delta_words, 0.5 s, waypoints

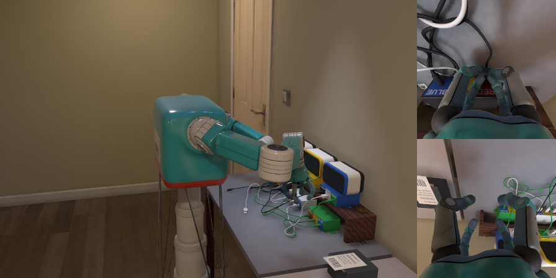R 324 601 1347, 15 99 6, 42 -12 90, 55, tips 0 -34 123, 34 0 123, 0 34 123, -34 0 123. L 313 790 1965, 14 99 5, -85 10 53, 5, tips 0 6 120, 7 0 121, 0 -13 122, -11 0 122. Base. Camera 816, 0 27 96, 100 1 0

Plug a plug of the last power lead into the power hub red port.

R right 1 tipaway 0t500499500i500500500m500500500r500500500 L right 9 up 6 away 1 tipnear 1 tipleft 1 close 5t500478483i467500470m500535470r536500468
